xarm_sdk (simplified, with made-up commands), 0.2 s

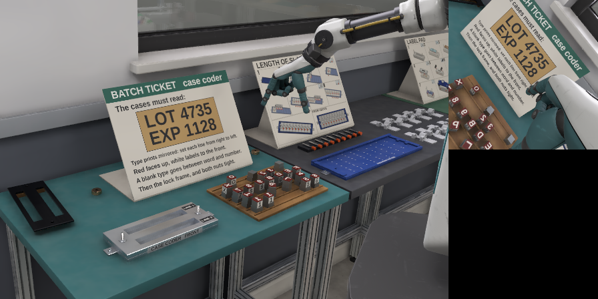R 463 -582 241, 0 0 -100, 100 0 0, 72, tips 15 -12 123, 15 106 124, 6 44 75, -10 40 66, -21 39 60. Base. Camera 80 649 637, 38 -84 -38, -90 -43 5
arm.set_servo_cartesian([462.7, -582.5, 241.0, -179.9, -0.1, 90.1])
arm.set_gripper_position(637)
arm.move_thumb(15.1, -12.3, 123.0)
arm.move_index(15.4, 105.5, 123.8)
arm.move_middle(6.0, 43.7, 74.6)
arm.move_ring(-9.7, 39.8, 66.3)
arm.move_little(-21.5, 38.9, 59.9)
base.move(0.0, 0.0, 0.0)

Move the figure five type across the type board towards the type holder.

arm.set_servo_cartesian([455.9, -594.6, 241.3, -179.8, 1.5, 91.4])
arm.move_thumb(14.9, -12.0, 123.1)
arm.move_index(15.4, 105.6, 124.1)
arm.move_middle(5.9, 43.4, 74.6)
arm.move_ring(-9.8, 39.8, 66.1)
arm.move_little(-21.3, 39.0, 59.8)
